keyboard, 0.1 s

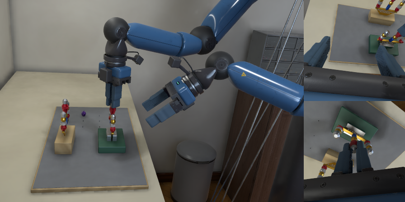R -89 355 884, 0 100 0, 77 0 -64, 14. L 25 323 752, -76 64 -9, -12 0 99, 94. Camera 514, 3 36 93, 100 -9 0

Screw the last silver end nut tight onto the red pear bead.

R> e11 x14
